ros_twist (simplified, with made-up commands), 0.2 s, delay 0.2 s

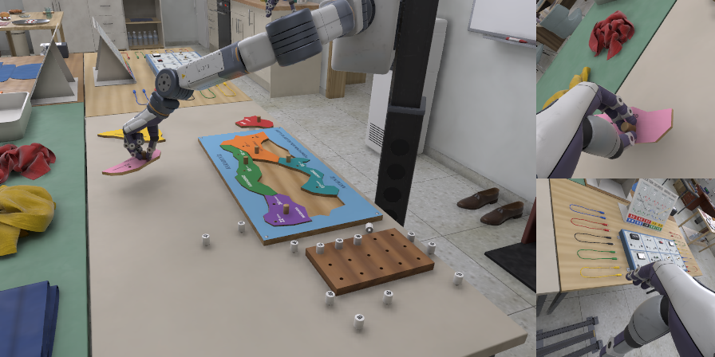R 431 -359 339, 0 0 -100, 100 0 0, 96, tips 15 -12 123, 21 106 124, 4 106 125, -13 107 122, -28 104 102. L 520 554 81, 0 0 -100, -98 -20 -1, 5, tips 15 -37 124, 24 -57 125, 6 -57 125, -10 -42 57, -22 -42 51. Base. Camera -122 1441 549, 28 -84 -46, -95 -32 1

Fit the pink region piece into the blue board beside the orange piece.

right_twist: {linear: {x: 0.000, y: 0.000, z: 0.000}, angular: {x: 0.00, y: 0.00, z: 0.00}}
right_gripper: {position: 0.096}
right_thumb: {thumb_x: 0.000, thumb_y: 0.000, thumb_z: 0.000}
right_index: {index_x: 0.000, index_y: 0.000, index_z: 0.000}
right_middle: {middle_x: 0.000, middle_y: 0.000, middle_z: 0.000}
right_ring: {ring_x: 0.000, ring_y: 0.000, ring_z: 0.000}
right_little: {little_x: 0.000, little_y: 0.000, little_z: 0.000}
left_twist: {linear: {x: -0.122, y: -0.126, z: 0.000}, angular: {x: 0.00, y: -0.03, z: -0.88}}
left_gripper: {position: 0.000}
left_thumb: {thumb_x: 0.000, thumb_y: 0.000, thumb_z: 0.000}
left_index: {index_x: 0.000, index_y: 0.000, index_z: 0.000}
left_middle: {middle_x: 0.000, middle_y: 0.000, middle_z: 0.000}
left_ring: {ring_x: 0.000, ring_y: 0.000, ring_z: 0.000}
left_little: {little_x: 0.000, little_y: 0.000, little_z: 0.000}
cmd_vel: {linear: {x: 0.000, y: 0.000}, angular: {z: 0.00}}
